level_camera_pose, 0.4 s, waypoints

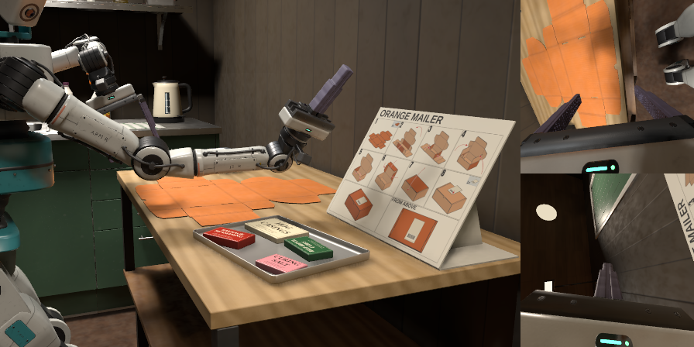R 188 -3 1169, 56 -78 -28, 75 33 57, 0. L -355 205 1446, 35 93 13, -87 37 -33, 128. Base. Camera 1169, 0 19 98, 100 0 0
R547499542556422472575533557000 L411551611535593513413537467128 B500500500

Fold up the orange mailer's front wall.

R550502571569428513559565548000 L411551612
